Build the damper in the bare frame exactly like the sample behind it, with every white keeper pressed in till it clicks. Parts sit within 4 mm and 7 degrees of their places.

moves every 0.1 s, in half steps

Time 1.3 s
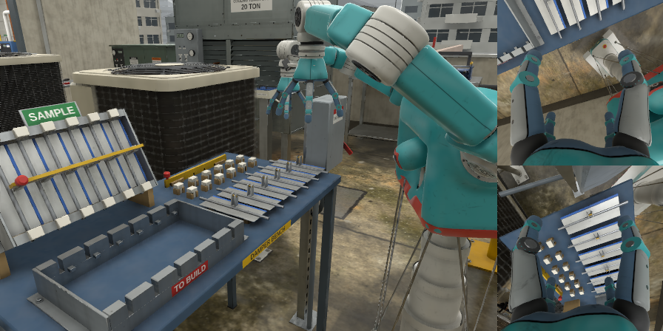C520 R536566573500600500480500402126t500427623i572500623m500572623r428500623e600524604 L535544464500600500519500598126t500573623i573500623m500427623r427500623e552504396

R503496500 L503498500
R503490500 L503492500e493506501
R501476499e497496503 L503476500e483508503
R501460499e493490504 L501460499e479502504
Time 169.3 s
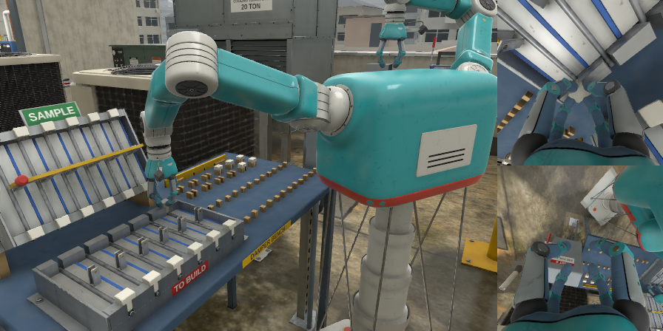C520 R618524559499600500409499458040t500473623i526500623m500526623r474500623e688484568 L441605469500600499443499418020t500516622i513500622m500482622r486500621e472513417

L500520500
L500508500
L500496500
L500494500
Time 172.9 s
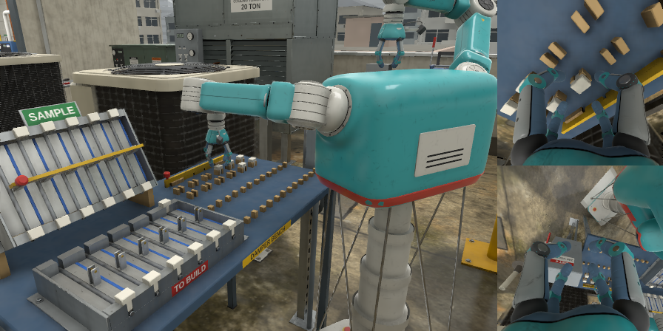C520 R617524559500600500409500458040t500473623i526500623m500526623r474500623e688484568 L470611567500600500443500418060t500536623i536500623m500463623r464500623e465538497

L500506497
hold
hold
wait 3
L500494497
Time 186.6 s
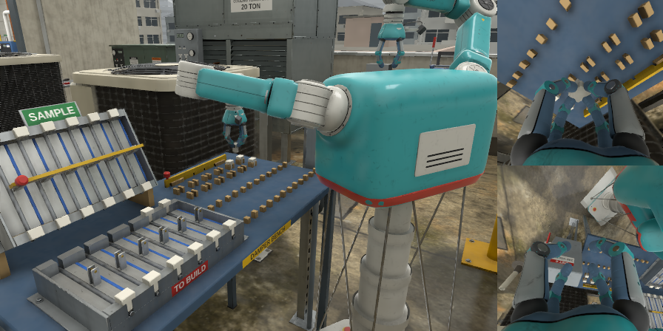C520 R617524559500600500409500458040t500473623i526500623m500526623r474500623e688484568 L485591557500600500443500418021t500516622i514500621m500482622r486500621e462526489

L453498400
L453498400
L456498400
L456498400
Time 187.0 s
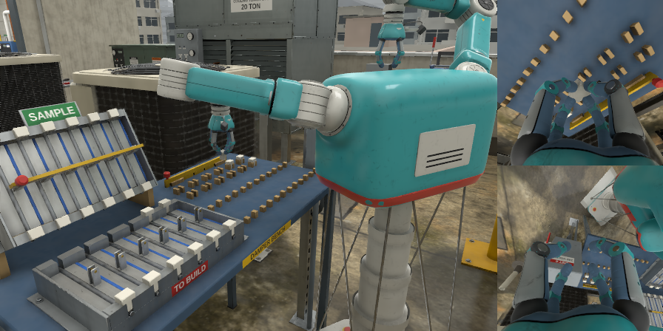C520 R617524559500600500409500458040t500473623i526500623m500526623r474500623e688484568 L476591538500600500443500418021t500516622i514500621m500482622r486500621e457524466

L454498401
L453498400
L452498401
L452498401
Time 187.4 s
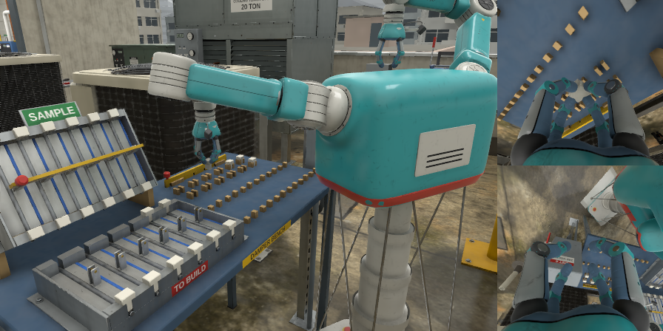C520 R617524559500600500409500458040t500473623i526500623m500526623r474500623e688484568 L465591513500600500443500418021t500516622i514500621m500482622r486500621e459520443

L452498404
L450498403
L447498403m500544450r540500458
L446496404
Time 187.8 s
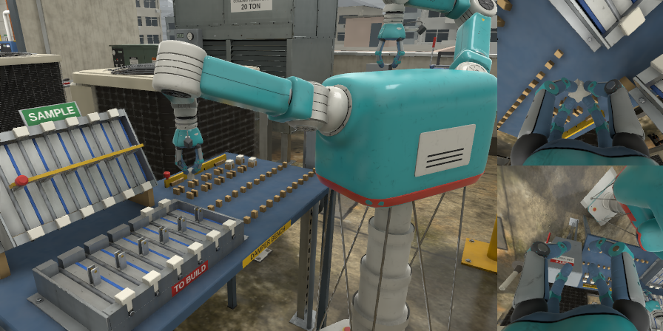C520 R617524559500600500409500458040t500473623i526500623m500526623r474500623e688484568 L455592495500600500443500418021t500516622i514500621m500482622r486500621e467514424

L443496407e539488440
L443498407499500501500
L442498408
L439498408
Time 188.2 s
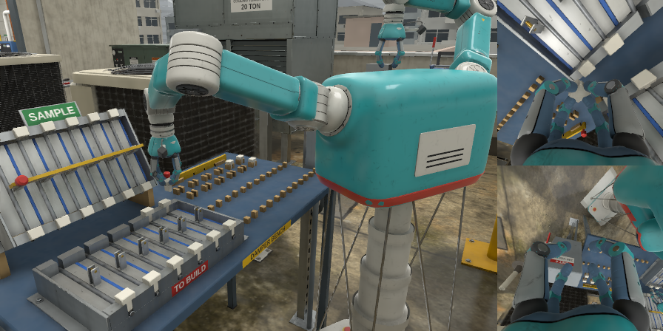C520 R617524559500600500409500458040t500473623i526500623m500526623r474500623e688484568 L443591474500600500443500418021t500516622i514500621m500482622r486500621e475511413

L439498411
L440500410e520500477
L442504414
L447508422
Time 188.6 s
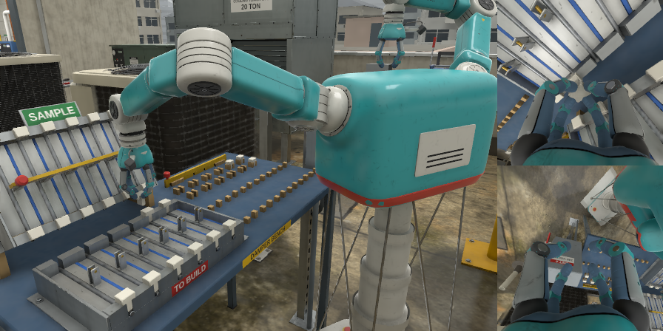C520 R617524559500600500409500458040t500473623i526500623m500526623r474500623e688484568 L428592452500600500443500418021t500516622i514500621m500482622r486500621e479511408

L466522449m500544449r540500459
L484530476
L496520493
hold
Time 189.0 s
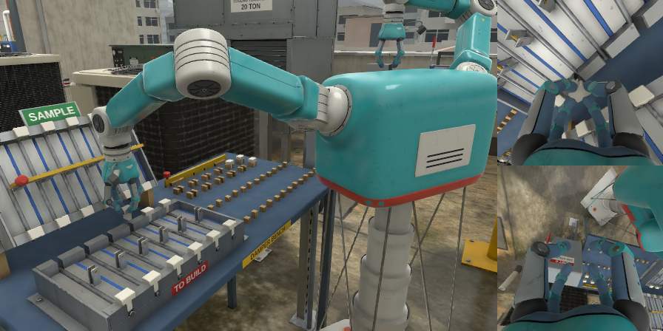C520 R617524559500600500409500458040t500473623i526500623m500526623r474500623e688484568 L423597444500600499443500418021t500516622i514500621m500482622r486500621e478511409

L501498499
hold
L500500500
L500508500
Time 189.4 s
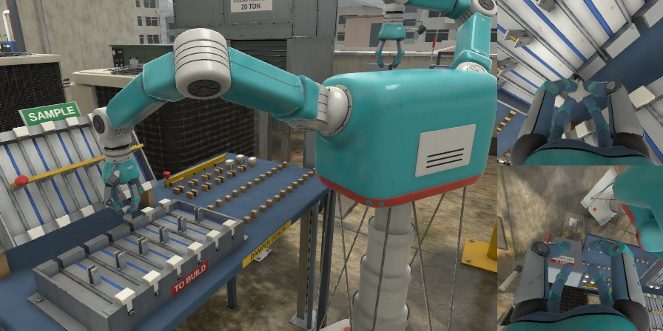C520 R617524559500600500409500458040t500473623i526500623m500526623r474500623e688484568 L423597444500600499443499418021t500516622i514500621m500482622r486500621e478511410

L501514499
L501518499500500503500
L500520500
L500522500500500500500t500466469i460500458m500544448r540500460
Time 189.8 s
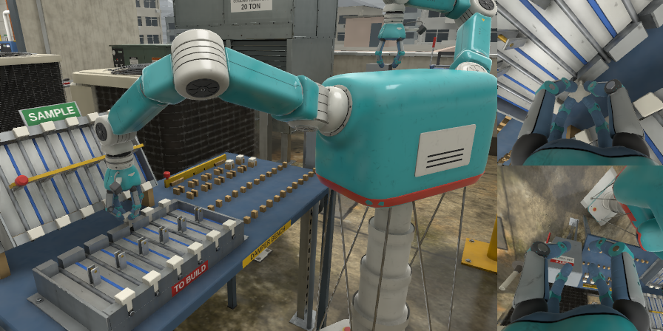C520 R617524559500600500409500458040t500473623i526500623m500526623r474500623e688484568 L423601444499600499443499418021t500516622i514500621m500482622r486500621e477512411

L500526500
L500528500
L501526499
L501528499t500466471i460500456m500544454r540500455
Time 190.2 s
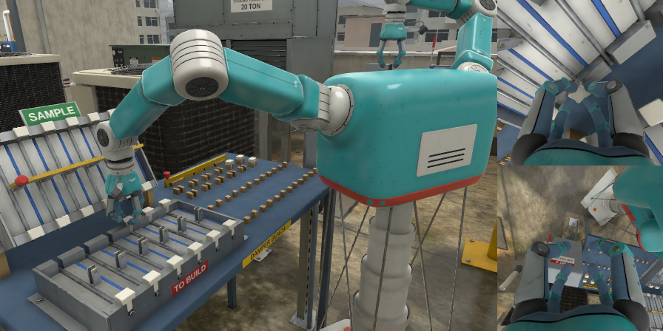C520 R618524559499600500409499458040t500473623i526500623m500526623r474500623e688484568 L424605444498600500443499418020t500516621i514500620m500482621r486500621e475512412

L501524499
L500508500
L500496500
L500494500
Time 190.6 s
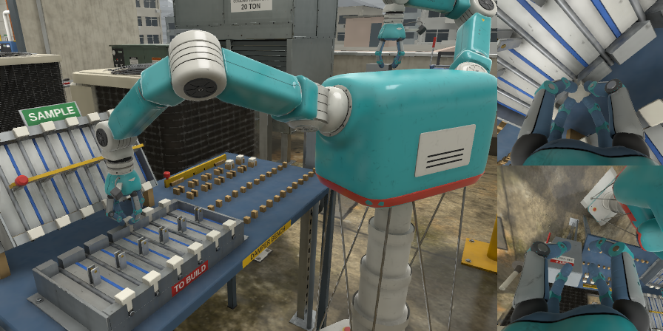C520 R617524559500600500409500458040t500473623i526500623m500526623r474500623e688484568 L423605444499600499443499418021t500516621i514500620m500482621r486500620e476512412

L501494499
Le500508494
hold
hold
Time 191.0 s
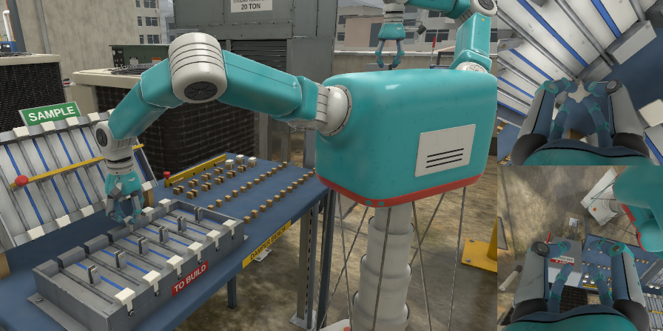C520 R617523559500600500409500458040t500473623i526500623m500526623r474500623e688484568 L423605444499600499443499418021t500516621i514500620m500482621r486500620e476513411

hold
L500496500t500472480i465500470m500538468r535500469
L500498500t500489494i485500492m500516492r515500492
Lt500501500i500500501m500500501r500500501
L500492500t500502500i501500500m500499500r499500500
L500472500t500503500i502500500m500498500r498500500
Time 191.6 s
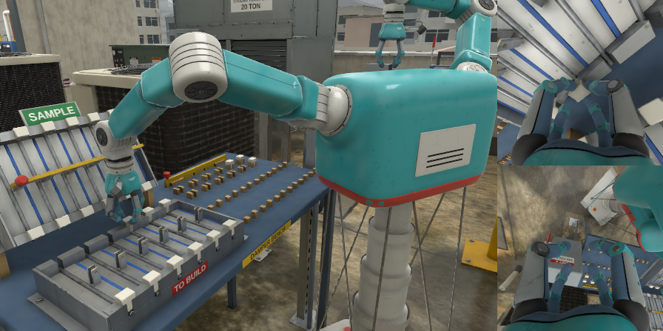C520 R617524559500600500409500458040t500473623i526500623m500526623r474500623e688484568 L423604444499600499443499418026t500519622i517500622m500480623r484500622e476513411

L506452506t500503499i503500499m500497499r497500499
L527450532t500513501i514500501m500488500r485500501
L547462566t500515502i518500502m500485501r481500502
L557480585m500487501
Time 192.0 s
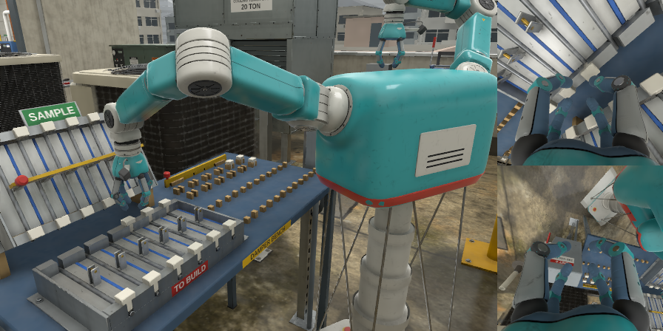C520 R618523559500600500409500458040t500473623i526500623m500526623r474500623e688484568 L429595452499600499443499418045t500530623i527500622m500471623r473500622e479511409

L560494590t500507501i509500501r490500501
L563498590t500503500
L563498593i503500500m500498500
L560498596
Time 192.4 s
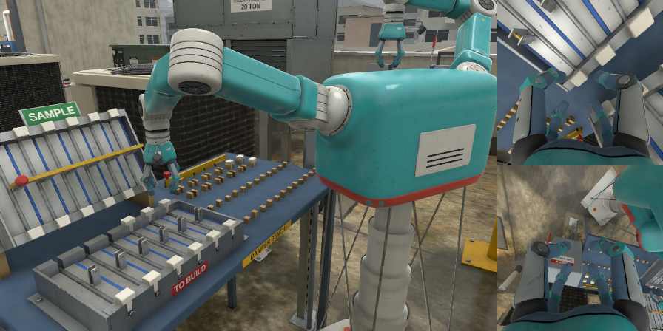C520 R617523559500600500409500458040t500473623i526500623m500526623r474500623e688484568 L442594472499600499443499418059t500536623i536500623m500464623r464500623e474511414

L557498596i501500500
L553498597
L548498599
L546498602501500499500
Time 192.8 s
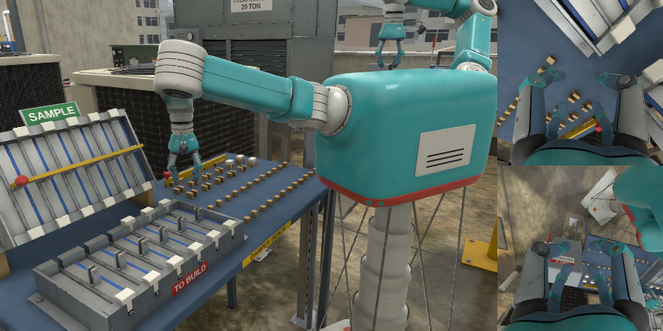C520 R617524559500600500409500458040t500473623i526500623m500526623r474500623e688484568 L452594491499600499443499418060t500536623i537500623m500464623r464500623e465516427

L543498602
L539496603e468522598
L537496604e475518602
L534496607e483514605
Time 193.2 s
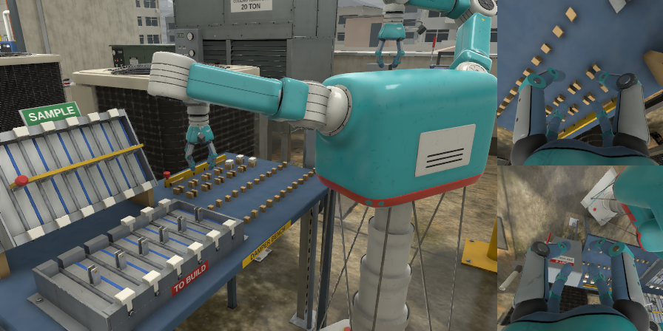C520 R617523559500600500409500458040t500473623i526500623m500526623r474500623e688484568 L462594517499600500443499418060t500536623i537500623m500463623r464500623e458521448

L533498606e492516608
L532498605e499520603
L530498606501500499500e508522606
L530496606
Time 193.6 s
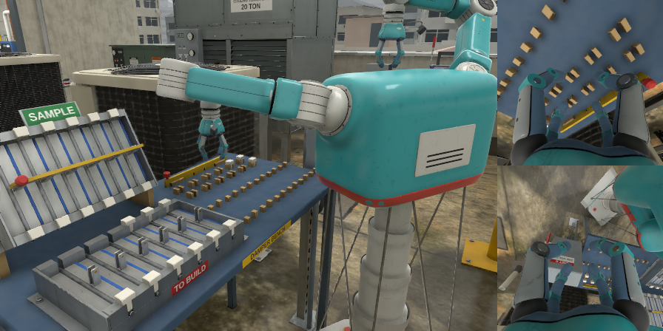C520 R617524559500600500409500458040t500473623i526500623m500526623r474500623e688484568 L469595541500600499443499418060t500536623i537500623m500463623r464500623e457525472

L533496606
L532498605
L530498606
L532504605
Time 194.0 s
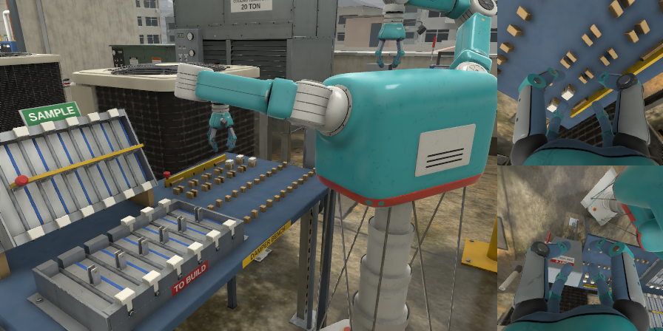C520 R617524559500600500409500458040t500473623i526500623m500526623r474500623e688484568 L475595565500600500443500418060t500536623i537500623m500463623r464500623e464529494

L530514597
L522544569
L510574538
L501572513
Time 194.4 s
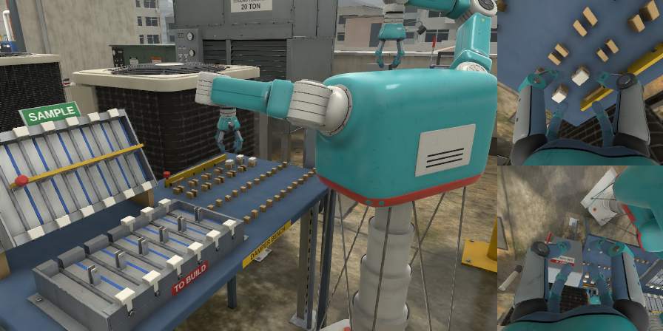C520 R618524560500600500409500458040t500473623i526500623m500526623r474500623e688484568 L480602580500600499443499418060t500536623i537500623m500463623r464500623e474537510

L499550501
L501522499
L501504499
hold
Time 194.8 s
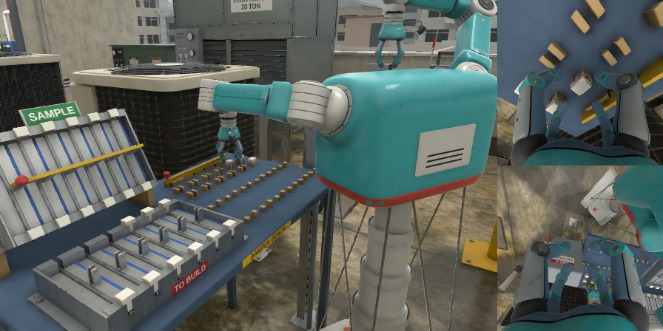C520 R617524559500600500409500458040t500473623i526500623m500526623r474500623e688484568 L480612581500600500443500418060t500536623i537500623m500463623r464500623e475541511

hold
L497508494t500492500i492500500m500508500r509500500
L497516492t500488500i488500500m500512500r512500500
L499512493t500488500i488500500m500512500r513500500
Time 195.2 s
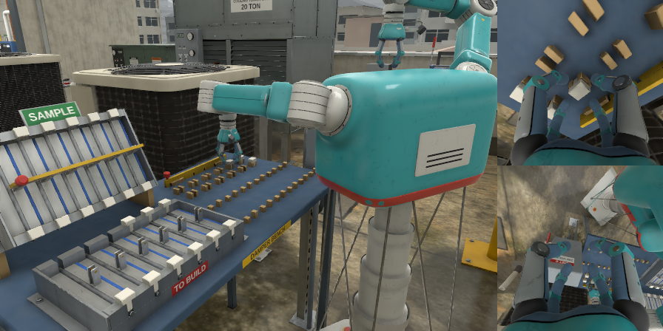C520 R617524559500600500409500458040t500473623i526500623m500526623r474500623e688484568 L480614580500600500443500418043t500528623i529500623m500471623r472500624e475542510

Lt500488500i488500500m500512500r513500500
Lt500488500i488500500m500512500r513500500
Lt500492500i488500500m500512500r506500500
Lt500497500i494500500m500503500r507500500
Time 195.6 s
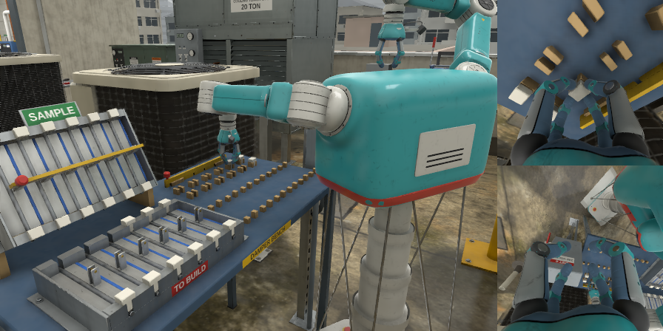C520 R617524559500600500409500458040t500473623i526500623m500526623r474500623e688484568 L480614580500600500443500418025t500518624i518500624m500480624r483500624e475542510

Lt500497499i498500499m500504498r503500499
Lt500481490i478500486m500525485r524500486
L501494499t500469478i462500468m500541467r538500467
L501474499t500465470i458500457m500545455r542500455
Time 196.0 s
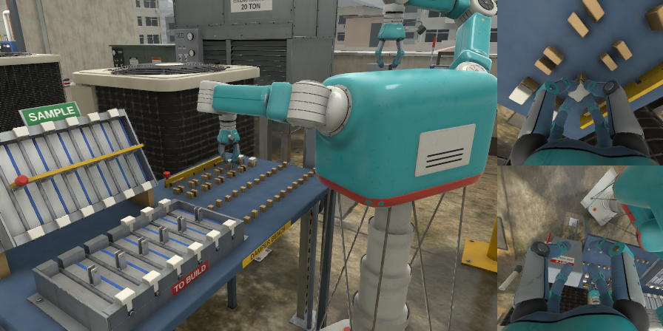C520 R617524560500600500409500458040t500473623i526500623m500526623r474500623e688484568 L480614580500600500443500418021t500516623i515500622m500481623r486500623e475542510

L500448497t500464469i458500455m500546453r543500454
L499422493t500464467i457500452m500547449r543500451
L496408484i457500451m500547448r543500450
L490418456
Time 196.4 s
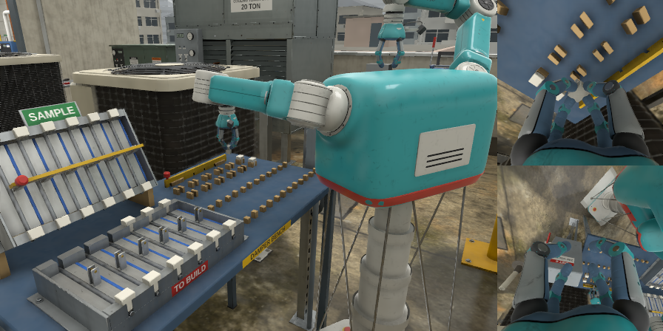C520 R617524560500600500409500458040t500473623i526500623m500526623r474500623e688484568 L479597578500600500443500418021t500515623i515500622m500481623r486500622e472534507

L481440425t500464467
L474466407
L471488398
L471498395
